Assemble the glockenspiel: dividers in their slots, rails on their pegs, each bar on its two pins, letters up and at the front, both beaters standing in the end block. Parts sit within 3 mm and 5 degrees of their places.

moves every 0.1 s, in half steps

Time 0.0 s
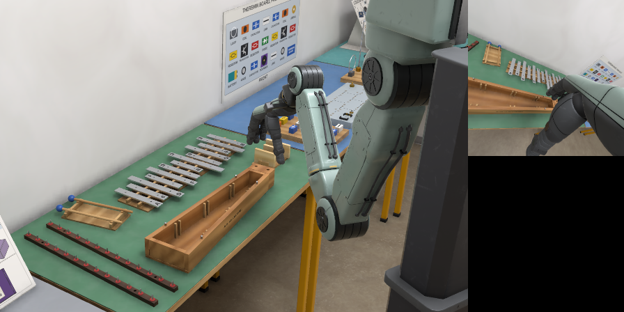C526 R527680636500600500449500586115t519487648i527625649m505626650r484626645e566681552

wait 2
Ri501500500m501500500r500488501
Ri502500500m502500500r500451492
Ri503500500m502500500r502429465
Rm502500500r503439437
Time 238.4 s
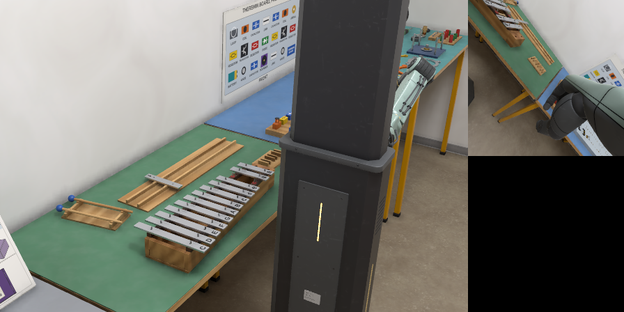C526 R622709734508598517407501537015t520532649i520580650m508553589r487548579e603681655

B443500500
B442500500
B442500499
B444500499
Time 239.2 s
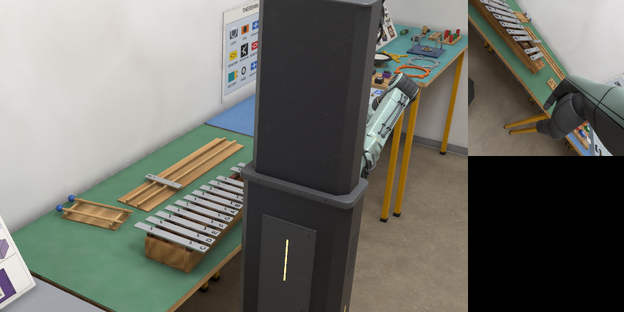C526 R599709694508598517407501537015t520532649i520580650m508553589r487548579e579681614

B476500500
B486500500
hold
B500500504
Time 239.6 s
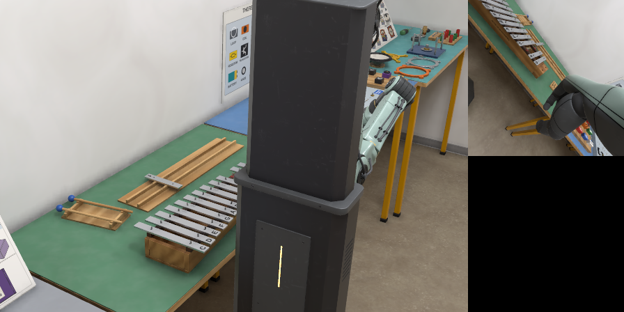C526 R596709690508598517407501537015t520532649i520580650m508553589r487548579e576681608

B501500510
B501500516
B500500521
R497500500 B500500526
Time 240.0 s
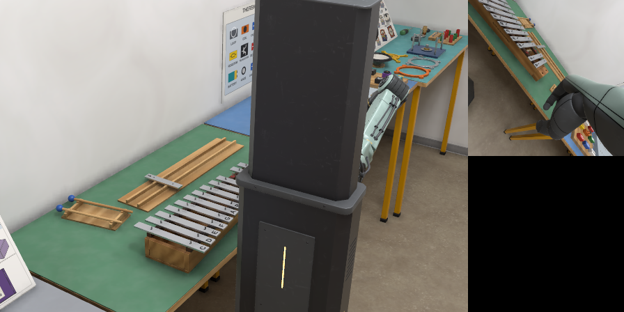C526 R590709692507598517405501532015t520532649i520580650m508553589r487548579e574681609

R499500501 B500500531
B500500536
B500500541
B500500545
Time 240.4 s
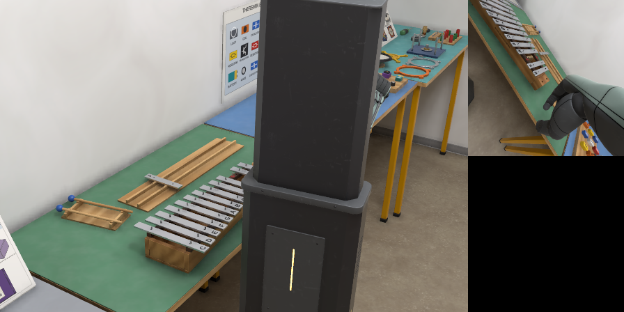C526 R576709696505598518402501521015t520532649i520580650m508553589r487548579e570681611

B500500549
R497500500 B500500553
B500500556
R500500500 B500500559
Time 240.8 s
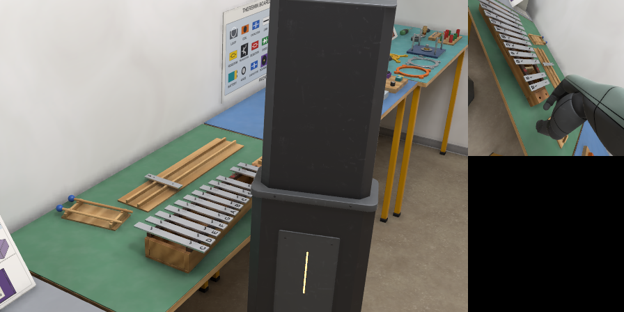C526 R556709698502598518400501504015t520532649i520580650m508553589r487548579e564681613

B500500562
B500500564
B500500565
B500500567
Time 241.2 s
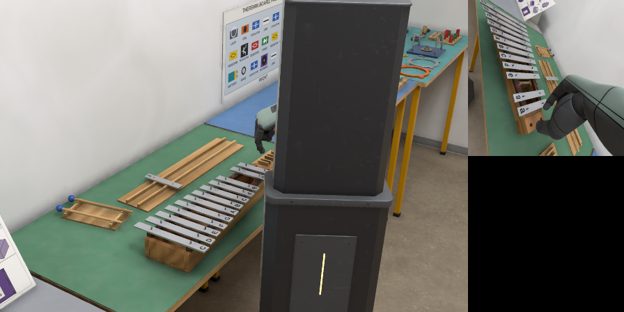C526 R531709696498598519401501484015t520532649i520580650m508553589r487548579e557681615

B500500568
B500500569
B500500569
B500500568
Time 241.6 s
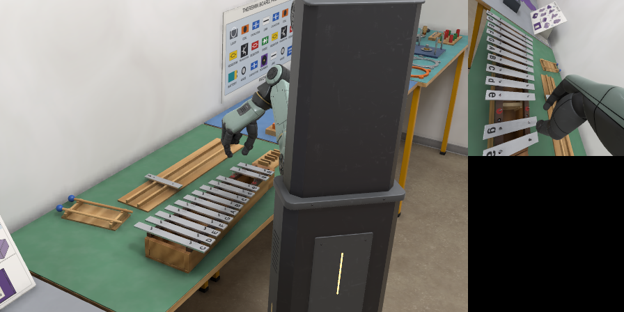C526 R506709688494598518407501463015t520532649i520580650m508553589r487548579e548681614

B500500567
B500500565
B500500563
B500500561
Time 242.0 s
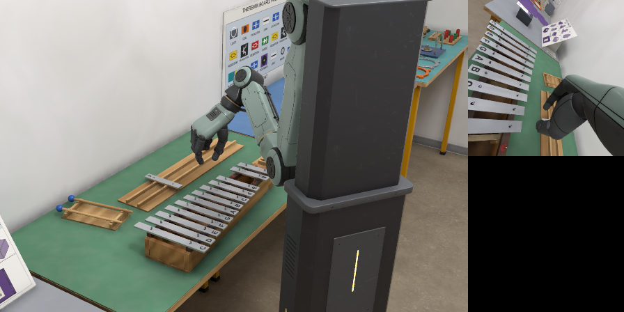C526 R484709676491598516416501446015t520532649i520580650m508553589r487548579e540681612

B500500559
B500500555
B500500552
B500500548
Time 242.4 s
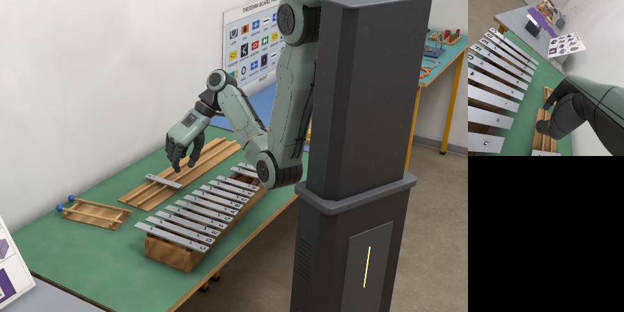C526 R468709663488598514427501432015t520532649i520580650m508553589r487548579e534681609

B500500544
B500500539
B500500534
B500500529
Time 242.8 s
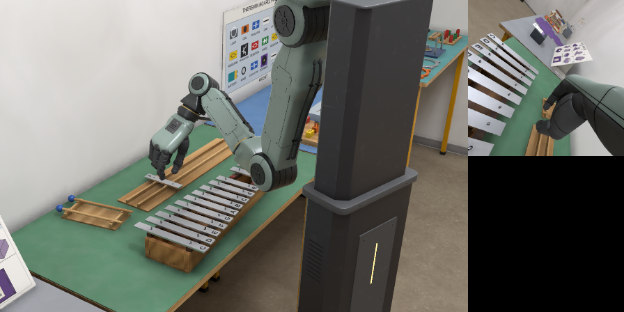C526 R459709652487598513435501424015t520532649i520580650m508553589r487548579e530681606

R501500501 B500500525
B500500519
B500500513
R501500501 B500500507
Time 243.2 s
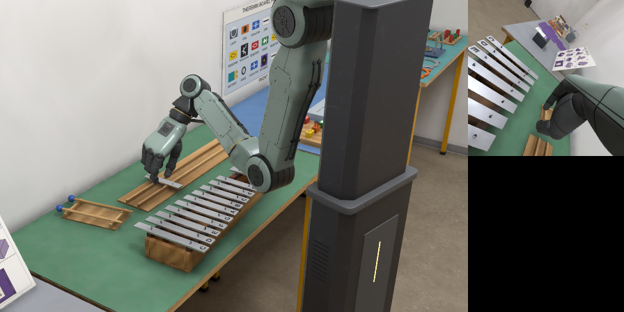C526 R455709647486598512439501421015t520532649i520580650m508553589r487548579e528681605

hold
hold
R499506523
R496516549500498500500
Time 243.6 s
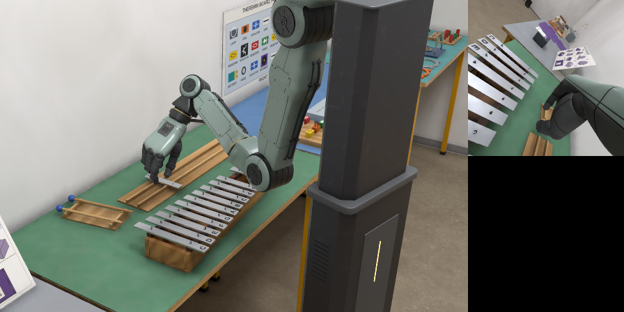C526 R455710650486598512439501420015t520532649i520580650m508553589r487548579e528681606

R492526582499494501500
R492532603497494500500
R492534606497494500500
R491534599499494501500
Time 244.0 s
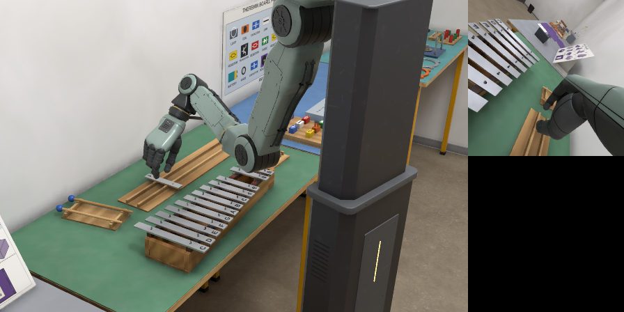C526 R453718672485598508443498418015t520532649i520580650m508553589r487548579e520676621

R493532589501496501500
R495532579501496501500
R496532573
R495532566501498499500
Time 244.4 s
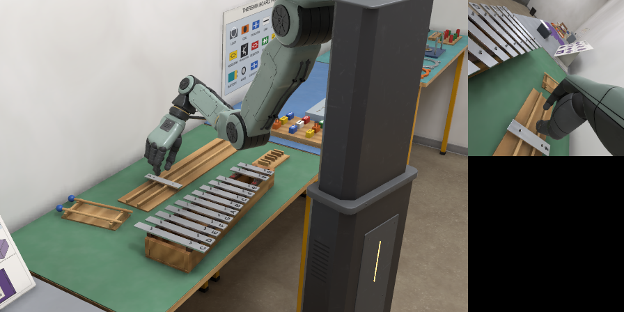C526 R451725689484598507446497416015t520532649i520580650m508553589r487548579e515667637

R494532556500496500500
R494532545
R497530527
R499524511
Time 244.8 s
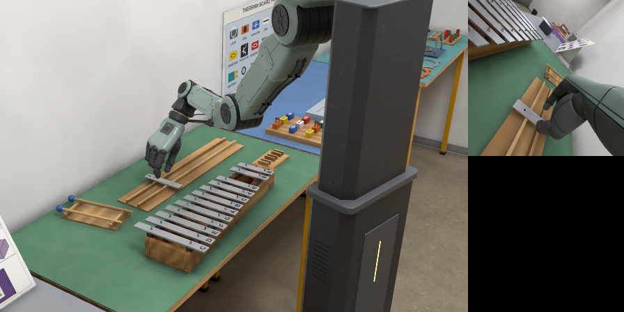C526 R450732698484599506447497415015t520532649i520580650m508553589r487548579e510659648

hold
hold
R499500499
hold
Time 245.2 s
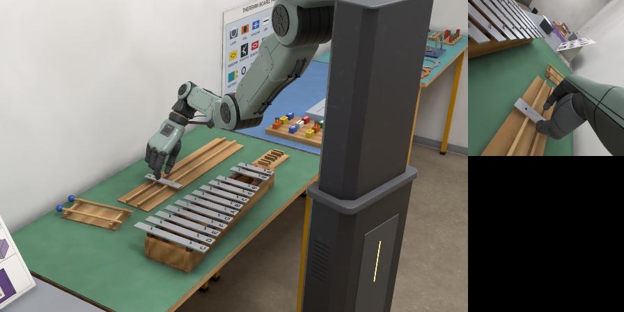C526 R450733698484598507447497415015t520532649i520580650m508553589r487548579e510658648

hold
hold
R501508501
R501516501
R500518503
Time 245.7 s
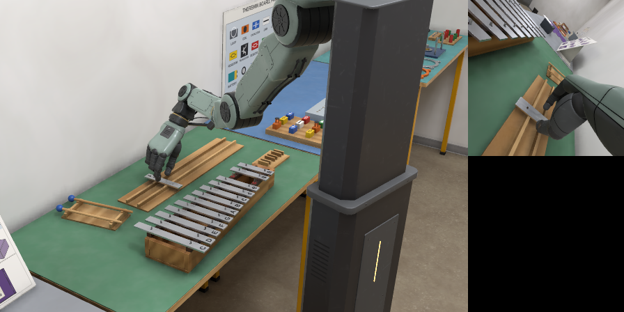C526 R450735698484598507447497415015t520532649i520580650m508553589r487548579e510658649

R500518503
R501516499
R501514499
R500510500
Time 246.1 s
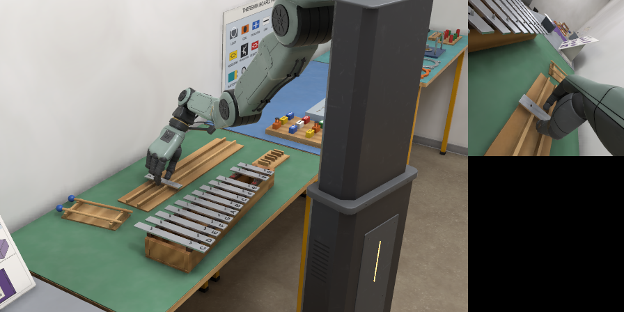C526 R450739698484598507447497415015t520532649i520580650m508553589r487548579e509656650

R500506500
hold
hold
R500500500
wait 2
Rt500502500i500498500
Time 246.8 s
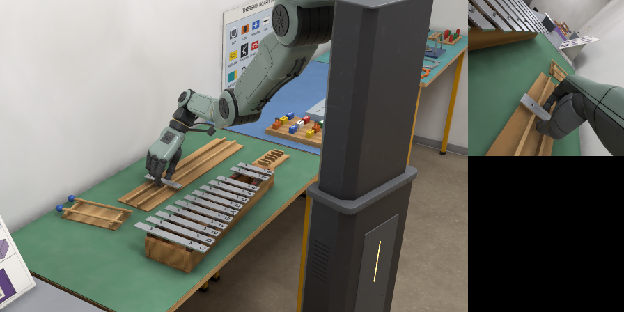C526 R450740698484598507447497415015t520532649i520580650m508553589r487548579e509656651

Rt500505500i501495500
hold
Rt500505500i501495500
Rt500501500i500499500
Rt500504499i500495499m500500499r500500499
Rt501508497i501492497m500500496r500500496
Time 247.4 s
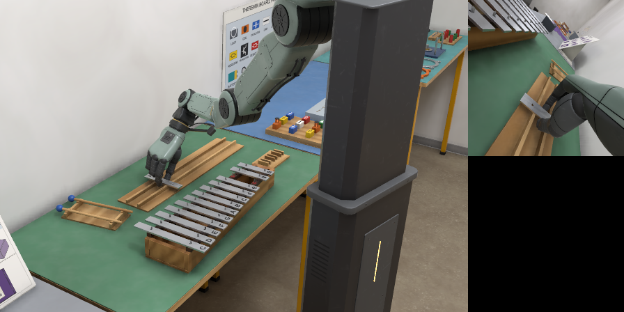C526 R450740698484598507447497415010t520536649i521576650m508553589r487548579e509656651

Rt501510497i502490497
Rm500500496r500500496
Rt500510498i501490498m500500496r500500497
Rm500500496r500500497
